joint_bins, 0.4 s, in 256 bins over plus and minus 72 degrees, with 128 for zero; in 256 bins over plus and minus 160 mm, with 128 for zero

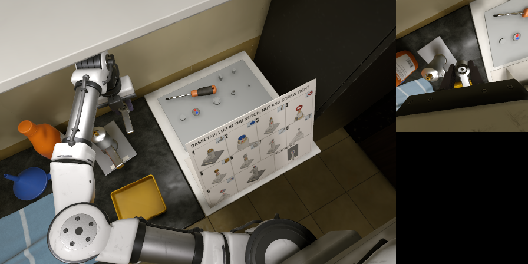R joints -60 108 93 89 -109 -87 -19, 774 139 184, -1 -2 -100, -15 -99 2, 31. Torso joints 683. Base. Camera 339 104 871, 34 -17 -92, -48 -88 -1

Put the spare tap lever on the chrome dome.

117 128 131 119 128 128 125 0 129 128 128 128
